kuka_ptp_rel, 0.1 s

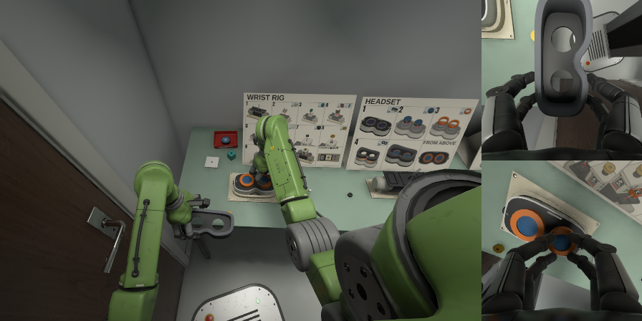R joints 5 -20 72 50 133 129 -151, 484 -234 86, 0 0 -100, 18 -98 0, 17, tips 18 -16 147, 18 16 147, -18 16 147, -18 -16 147. L joints -19 -39 79 68 64 -139 56, 381 46 119, -6 -17 -98, -94 33 0, 75, tips 18 45 146, 18 -46 146, -18 -42 146, -18 41 146. Torso joints 753. Base. Head -17 54. Camera 102 -22 790, 56 -17 -81, -30 -95 0

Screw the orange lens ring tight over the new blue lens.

R: PTP_REL {A1 0.04, A2 0.39, A3 -1.20, A4 0.17, A5 0.61, A6 -0.96, A7 1.52}
R: GRIP(16.8)
L: GRIP(59.7)
